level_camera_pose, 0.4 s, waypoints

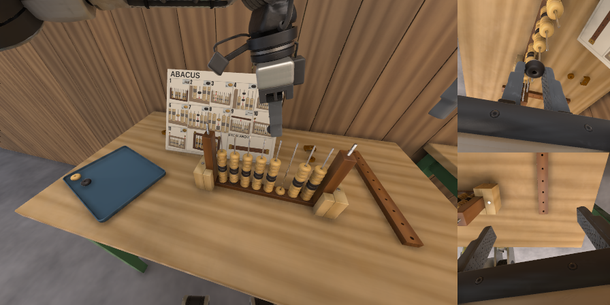R 416 113 238, 0 100 0, 100 0 -2, 110. L 94 160 266, 23 97 -5, 16 1 99, 24. Base. Head 1 41. Camera 400, 0 66 76, 100 0 0
R604528309500600500600500498110 L523540317523597495516501599024 B500500500 E500500

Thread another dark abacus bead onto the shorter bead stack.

L538542316523597496516501599014
